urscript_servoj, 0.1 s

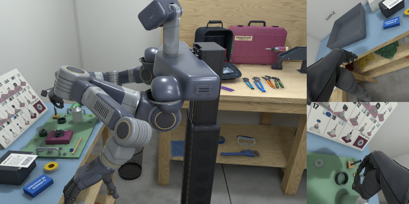R joints 41 72 -73 82 28 -101 65, 581 -322 104, -10 -17 -98, 75 -66 4, 0, tips 18 35 106, 18 57 108, 7 44 67, -10 42 60, -22 40 55. L joints -1 110 84 125 -79 -104 -122, 295 407 183, 0 0 -100, -100 0 0, 96, tips 15 12 123, 21 -106 124, 4 -106 125, -13 -107 122, -28 -104 102. Torso joints 560. Base. Camera 180 924 699, -8 -90 -42, -100 9 1
servoj([0.7150, 1.2517, -1.2751, 1.4389, 0.4825, -1.7612, 1.1293]) # right
rq_move(255) # right
set_thumb([0.018, 0.035, 0.106]) # right
set_index([0.018, 0.057, 0.108]) # right
set_middle([0.007, 0.044, 0.067]) # right
set_ring([-0.010, 0.042, 0.060]) # right
set_little([-0.022, 0.040, 0.055]) # right
servoj([-0.0124, 1.9195, 1.4623, 2.1829, -1.3785, -1.8193, -2.1320]) # left
rq_move(0) # left
set_thumb([0.015, 0.012, 0.123]) # left
set_index([0.021, -0.106, 0.124]) # left
set_middle([0.004, -0.106, 0.125]) # left
set_ring([-0.013, -0.107, 0.122]) # left
set_little([-0.028, -0.104, 0.102]) # left
set_torso([0.560])
set_base([0.000, 0.000, 0.0000])

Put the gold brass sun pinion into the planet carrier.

servoj([0.7032, 1.2469, -1.2890, 1.5561, 0.5108, -1.7471, 1.0708]) # right
rq_move(254) # right
set_thumb([0.017, 0.037, 0.105]) # right
set_index([0.018, 0.054, 0.106]) # right
set_middle([0.007, 0.044, 0.068]) # right
set_little([-0.021, 0.040, 0.055]) # right
